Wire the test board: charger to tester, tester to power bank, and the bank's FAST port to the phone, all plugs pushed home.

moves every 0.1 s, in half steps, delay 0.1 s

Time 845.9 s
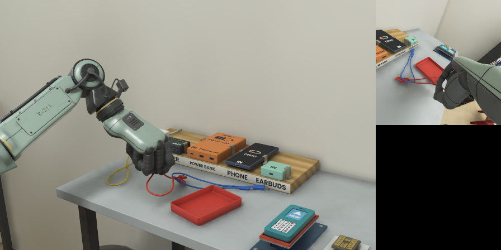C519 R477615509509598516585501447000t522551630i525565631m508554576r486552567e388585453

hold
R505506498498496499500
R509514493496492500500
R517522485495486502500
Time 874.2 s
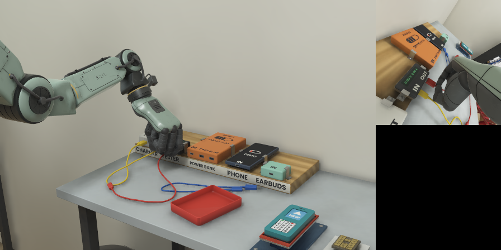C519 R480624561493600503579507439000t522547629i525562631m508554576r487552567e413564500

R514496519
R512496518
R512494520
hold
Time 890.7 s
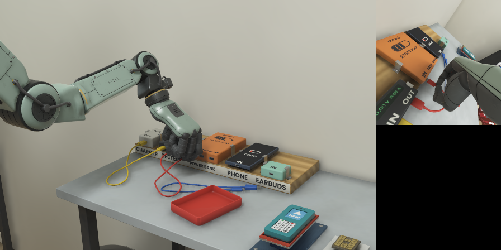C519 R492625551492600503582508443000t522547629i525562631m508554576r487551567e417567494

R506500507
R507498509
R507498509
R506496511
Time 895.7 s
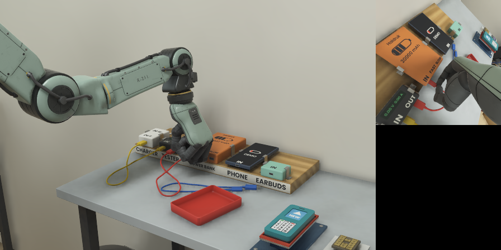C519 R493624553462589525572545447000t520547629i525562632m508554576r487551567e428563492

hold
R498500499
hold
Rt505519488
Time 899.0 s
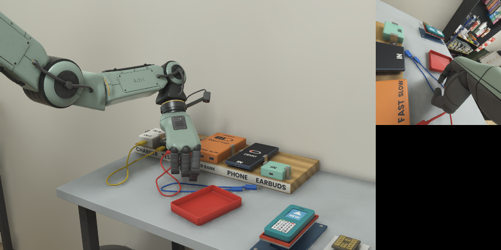C519 R496629534500600500522500402005t522539629i524574631m508552590r487548580e429557500

hold
hold
R501508503
R500518504
R500520504500498500500
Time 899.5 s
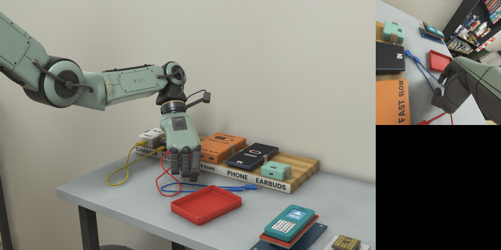C519 R497630535500600500522500402005t522539629i524574631m508552590r487548580e430556501

R499518502
R500514500
R500510500
R502508501
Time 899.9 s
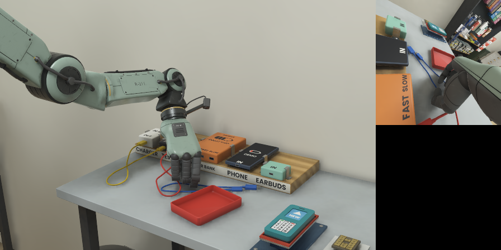C519 R496634535500600500522500403005t522539629i524574631m508552590r487548580e430555502

hold
R500502500
hold
hold
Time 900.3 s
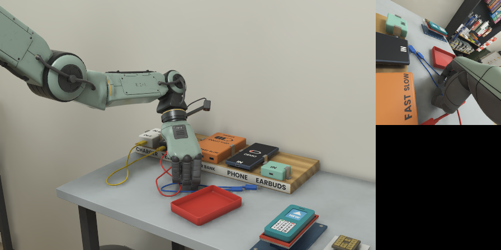C519 R497635535500600500522500403005t522539629i524574630m508552590r487548580e431554502

hold
Rt500502500i500497500
Rt500504500i501495500
hold
Rt500504500i501495500
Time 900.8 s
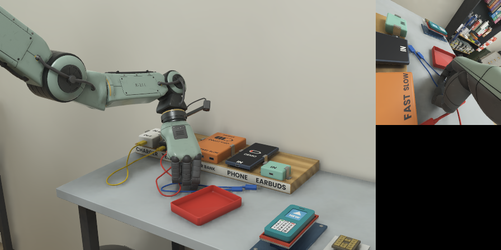C519 R497635535500600500523500403000t522542629i525570631m508552590r487548580e431554502

Rt500503500i500495500
Rt500503500i500495500
Rt500503500i500495500
Rt500504500i501495500
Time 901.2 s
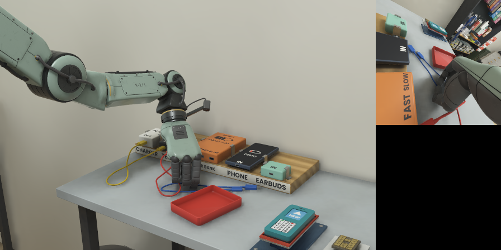C519 R497635535500600500523500403000t522545629i525564631m508552590r487548580e431554502

Rt500504500i501495499
Rt500505500i501496499
Rt500505499
Rt501507496i501493496m500500498r500500499
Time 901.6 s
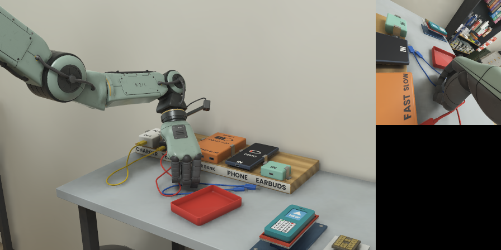C519 R497635535500600500522500403000t522547630i525563632m508552590r487548580e431554502

Rt502514492i502486491m500499496r500500496
Rt503519487i504481486
Rm500500496r500500496
Rt503519488m500500496r500500497
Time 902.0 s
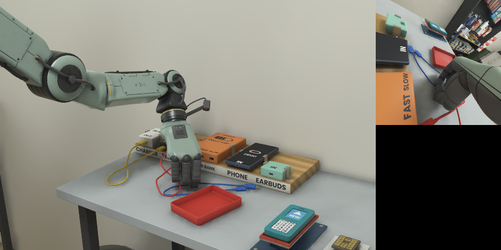C519 R497635535500600500523500403000t522548630i525562631m508551586r487548576e431554502

R500498500i504482487m500500496r500500497
R500490500m500500496r500500497
R503476499500498500500m500500496r500501497
R503466497500492500500m500500496r500501497
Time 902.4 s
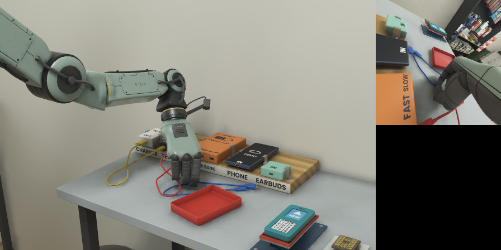C519 R497632535500600500523500403000t522548630i525562632m508552580r487549572e430555501

R509462495500480500500r500501497
R516462491500466500500m500501498r500501497
R523462490500456500500r500501498
R526466489500450500500m500502498r500502499
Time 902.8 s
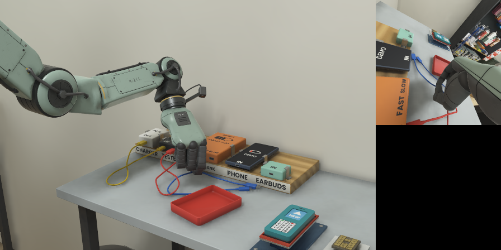C519 R500624533500600500545501411000t522548630i525562632m508552577r487550568e425563495

R525468491498450499500
R525468491498450499500
R525464491501450498500
R522462494501450498500
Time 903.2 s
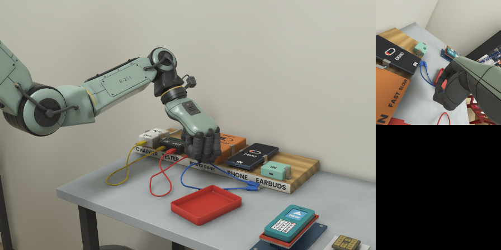C519 R506616531500600500576500435000t522548630i525562632m508554576r487552568e421569487

R513458501500458500500
R502452507500470500500
R494452515500482500500
R489458517500492500500
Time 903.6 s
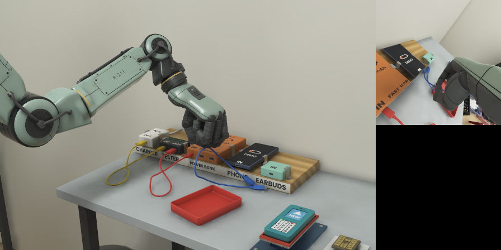C519 R507606533500600500589500455000t522548630i525562632m508554576r487552568e419571484

R487464516500496500500
R490468513500496500500
R491474512
R492478510500498500500
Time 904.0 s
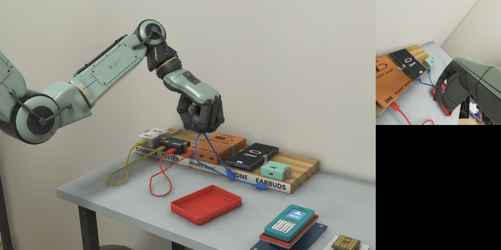C519 R505599536500600500591500458000t522548630i525562632m508554576r487552568e419570486

R495484507
R498488506500498500500
hold
R498498499
